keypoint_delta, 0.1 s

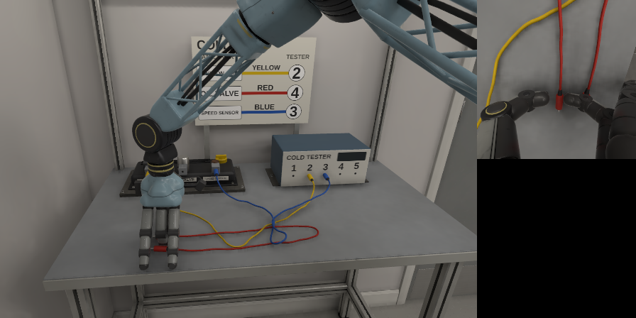R -178 489 660, 0 100 -1, 6 -1 -100, 23, tips 0 -24 158, 30 121 160, 0 22 160, -30 124 157. Camera 498, 0 39 92, 100 -1 0

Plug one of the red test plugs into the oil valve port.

R501506500500500496500500505t500500500i500504496m500500500r500500500
